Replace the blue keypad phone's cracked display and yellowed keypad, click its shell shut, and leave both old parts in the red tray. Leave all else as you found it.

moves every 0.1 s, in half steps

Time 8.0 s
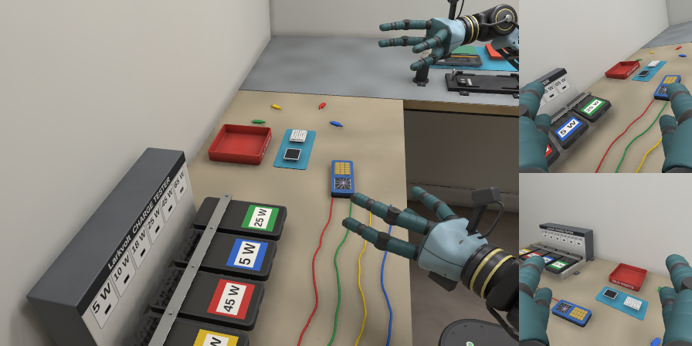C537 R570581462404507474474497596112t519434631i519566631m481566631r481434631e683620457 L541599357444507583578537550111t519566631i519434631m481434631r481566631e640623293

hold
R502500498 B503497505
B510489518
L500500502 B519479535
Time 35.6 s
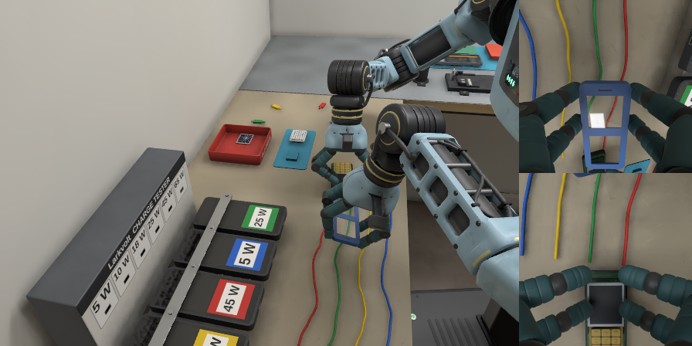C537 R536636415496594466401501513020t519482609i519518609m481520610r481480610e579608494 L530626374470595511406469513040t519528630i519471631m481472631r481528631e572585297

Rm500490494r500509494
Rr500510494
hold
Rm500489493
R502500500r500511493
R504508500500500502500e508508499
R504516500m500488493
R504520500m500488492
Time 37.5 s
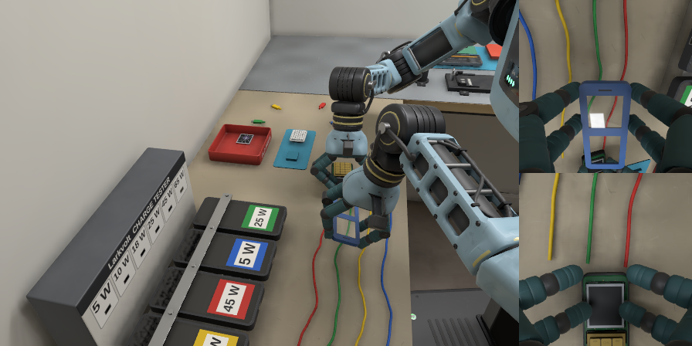C537 R537640416495594466401499514035t519474611i519525611m481520608r481480608e581610494 L530626374470595511406469513040t519528630i519471631m481472631r481528631e572585297

Rm500498498r500502498
Rm500499499r500500499
Rm500501500r500499500
Rr500498501
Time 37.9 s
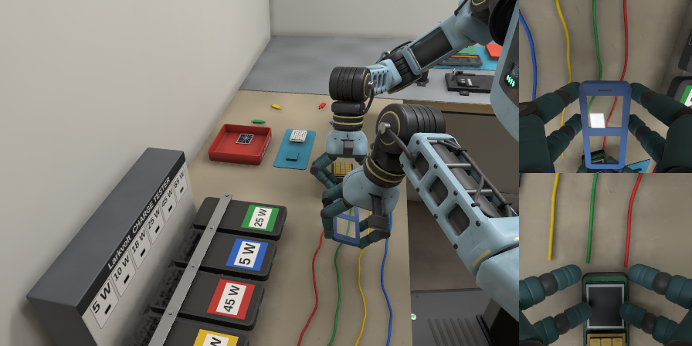C537 R537640416494594466401499514037t519473611i519527611m481520607r481479608e582610494 L530626374470595511406469513040t519528630i519471631m481472631r481528631e572585297

Rm500503502r500496502
Rm500505503r500495503
Rm500505503r500495502
Rm500504502
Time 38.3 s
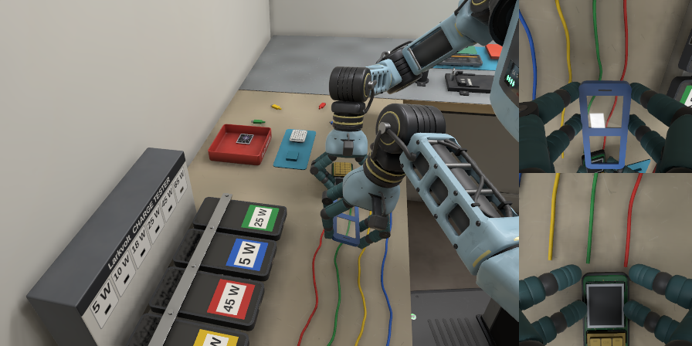C537 R537640416494594466401499514037t519473611i519527611m481525610r481475610e582610494 L530626374470595511406469513040t519528630i519471631m481472631r481528631e572585297

R502496500r500498501
R502484500
R501468506
R505460529502500500500
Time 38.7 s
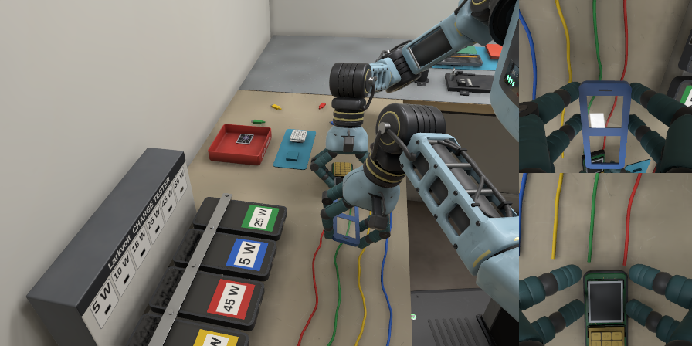C537 R537637416494594466401499514037t519473611i519527611m481526611r481473611e581609494 L530626374470595511406469513040t519528630i519471631m481472631r481528631e572585297

R509460553
R511470569504498498500
R513484570
R509492551e521488532
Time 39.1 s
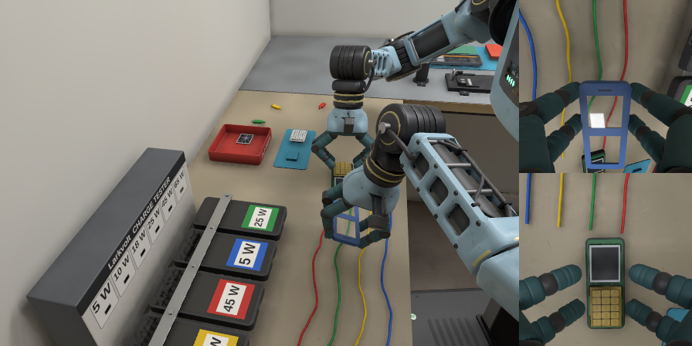C537 R538632426495595468401499514037t519473611i519527611m481526611r481473611e583605501 L531626374470595511406469513040t519528630i519471631m481472631r481528631e572585297

hold
Lt500458479i500557448m500557448
hold
hold
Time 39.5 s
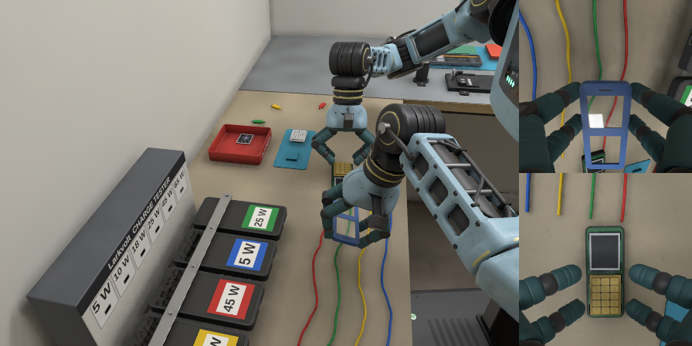C537 R538632428495595468401500514037t519473611i519527611m481526611r481473611e585605503 L530626374470595511406469513040t519528630i519472631m481472631r481528631e572585297

R504522502502500500500i500499500r500501500
R504540502502500498500t500502499i500496499m500497499r500504499
R502546502t500501500i500499500m500500499r500501500
R502538502t500502499i500497499m500497499r500503499
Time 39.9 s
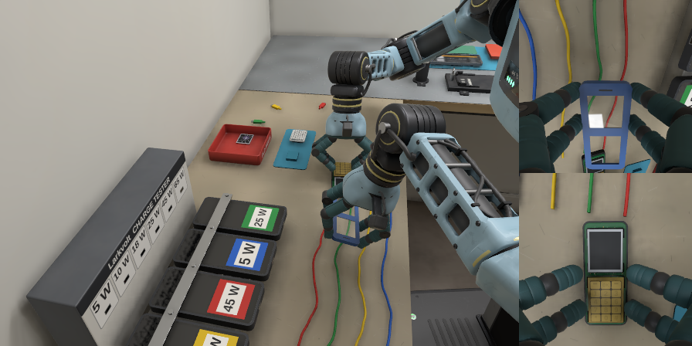C537 R538638429496595469401500513034t519474611i519525611m481525610r481475611e586605504 L530626374470595511406469513040t519528630i519472631m481472631r481528631e572585297

R502524500t500499500i500501500m500501500r500499500
Rt500501499i500498499m500498499r500502499
Rt500499500i500501500m500501500r500499500
R502500500
hold
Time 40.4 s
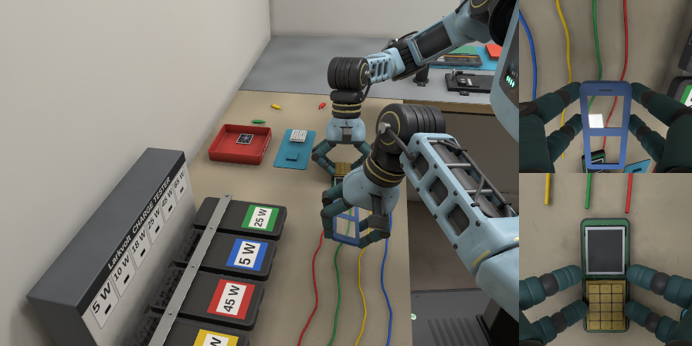C537 R538640429496595469401500514035t519474610i519525610m481525610r481475610e587606504 L530626374470595511406469513040t519528630i519472631m481472631r481528631e572585297

Ri500501500r500499500
Rt500504499i500497499m500496499r500502499
Ri500497499
Rr500503499
Rt500505499i500495499m500496499r500505499
Rt500502499i500497498m500497499r500504498
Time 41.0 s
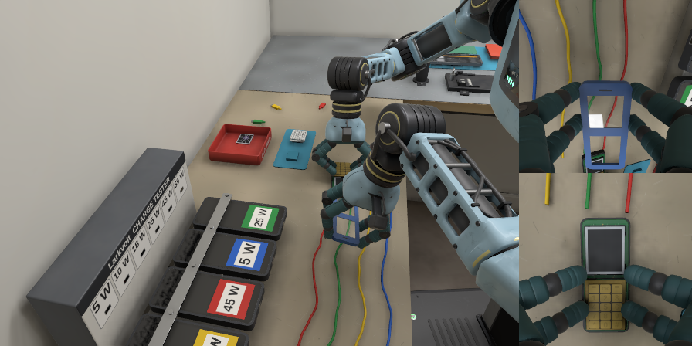C537 R538640429496595469401500514029t519478609i519522610m481522609r481477609e587606504 L530626374470595511406469513040t519528630i519472631m481472631r481528631e572585297

Rt500503498i500495497m500496498r500505497
Ri500497498
Rt500503499i500496499m500494498r500505498
Ri500496499m500493497r500506497
Rr500507497
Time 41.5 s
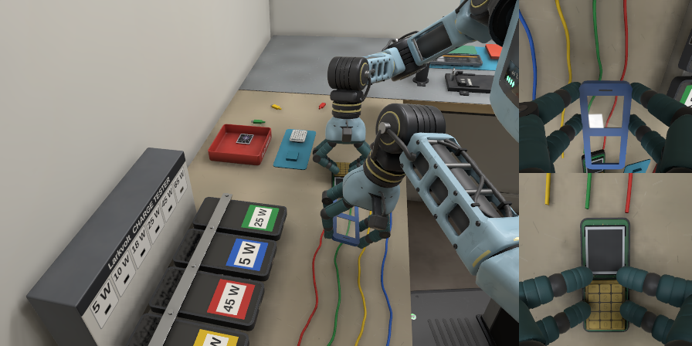C537 R538640429496595469401500514017t519483607i519516607m481521609r481479609e587606504 L530626374470595511406469513040t519528630i519472631m481472631r481528631e572585297

R502496500t500502499i500497498m500492496r500508496
R502476500t500498502i500503502m500498500r500503500
R498452502t500498502m500497500
R477434512i500504503r500504500
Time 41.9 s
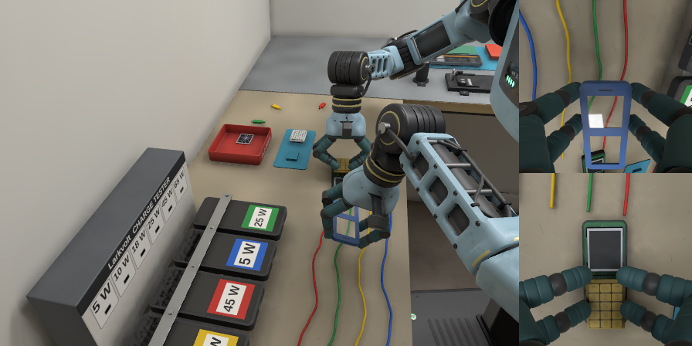C537 R538636429496595469401500514019t519482609i519517608m481521610r481479610e586605504 L530626374470595511406469513040t519528630i519472631m481472631r481528631e572585297

R454430522500502500500
R422446535500504500500m500496499e459480486
R401468545500506500500m500495498r500505498e460482482
R389484552500506500500e460482480
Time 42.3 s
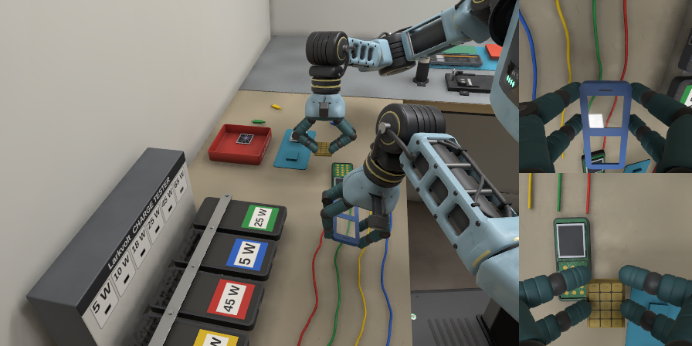C537 R528628434496595469401501515021t519482609i519518609m481521611r481479611e580602502 L530626374470595511406468513040t519528630i519472631m481472631r481528631e572585297

R384494553500506502500e458478478
R382496555500506502500m500494497r500506497e454476474
R380498555502508502500
R380498557502508502500m500493496
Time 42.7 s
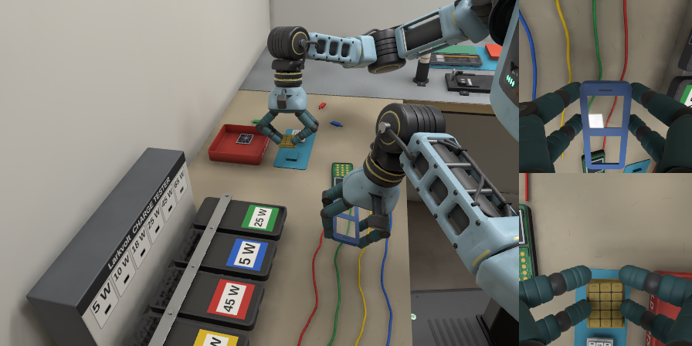C537 R509627442496595469402501518021t519481609i519518609m481521611r481479611e573598498 L530626374470595511406468513040t519528630i519472631m481472631r481528631e572585297

R380500557502508502500r500507496
R380500557
R384502555502506502500m500492495r500508495
R399508547502506504500
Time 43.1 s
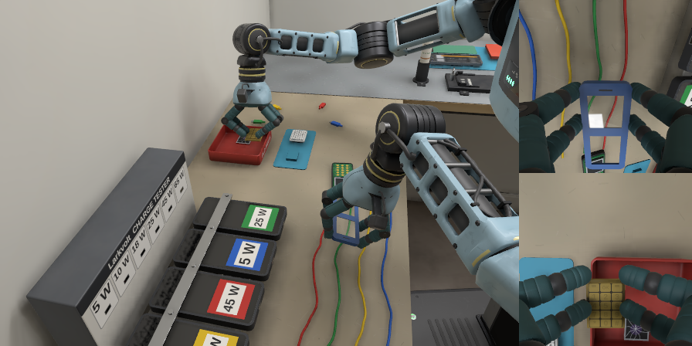C537 R489627451495595469402502521021t519481609i519518609m481521610r481479610e563591491 L530626374470595511406468513040t519528630i519472631m481472631r481528631e572585297

R422518537502506504500m500491495
R452516523m500491494r500509494
R477510514
Rm500490494r500510494
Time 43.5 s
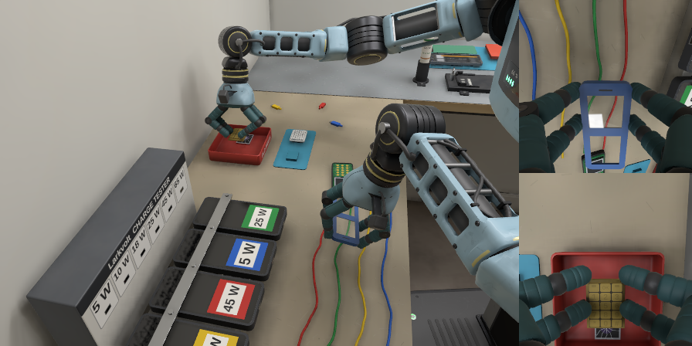C537 R479630455494595469403501524021t519481609i519518609m481521610r481479610e558586485 L530626374470595511406469513040t519528630i519472631m481472631r481528631e572585297

hold
Rm500490493r500510493
Rm500489493r500511493
R502504500
R504528502
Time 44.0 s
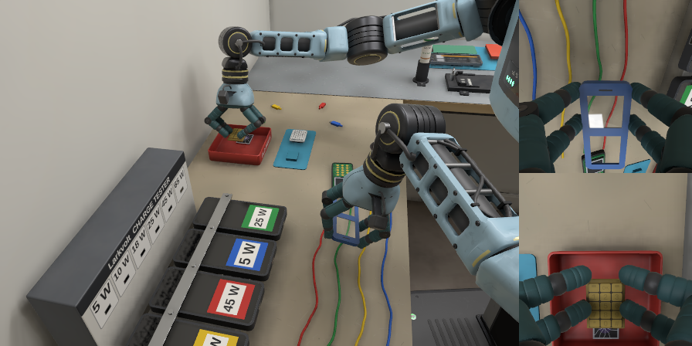C537 R478630456493595470403500524021t519481609i519518609m481521610r481479610e558586485 L530626374470595511406469513040t519528630i519472631m481472631r481528631e572585297

R504554502m500488492r500512492
R504566502
R504560502
R504540500r500513491
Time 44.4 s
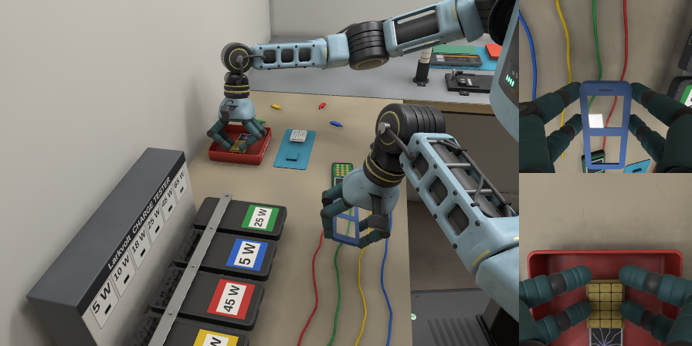C537 R479640456493595470403500524021t519481609i519518609m481521610r481479610e559589484 L530626374470595511406469513040t519528630i519472631m481472631r481528631e572585297

Rm500487491
hold
R502504500m500486491r500514491
R502504500m500486490
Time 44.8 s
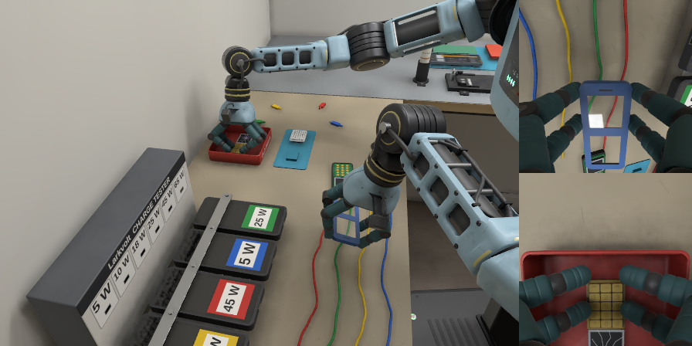C537 R479641456492595470403500524021t519481609i519518609m481521610r481480610e559589484 L531626374470595511406468513040t519528630i519472631m481472631r481528631e572585297

Rm500485490r500514491
Rt500494500i500506500m500491491r500509492
Rt500491503i500509503m500493495r500506496
Rm500494495r500505496
Rt500496502i500505502m500495497r500504498
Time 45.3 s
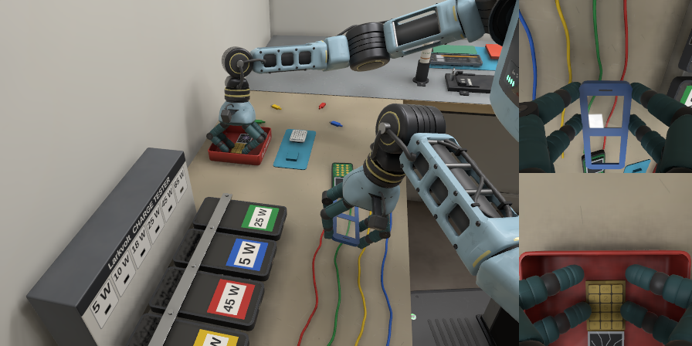C537 R478642456493595470403500524035t519474611i519525611m481521608r481479608e559589484 L530626374470595511406469513040t519528630i519472631m481472631r481528631e572585297

Rm500497499r500503499
Rm500498500r500502500
Rm500499500r500501500
Rm500500501r500499501
